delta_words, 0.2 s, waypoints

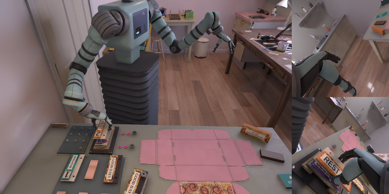R -227 613 637, -1 100 -2, 100 1 -5, 54, tips 13 7 104, 20 74 106, 5 73 106. L 456 403 1061, 0 100 0, -92 0 40, 81, tips 13 10 103, 18 -89 104, 3 -90 105. Base. Camera 1519, -1 57 82, 100 3 0

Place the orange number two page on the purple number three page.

R down 1 near 1 ccw 1 close 15t500504500i500499500m500498500 L right 0 B500500500
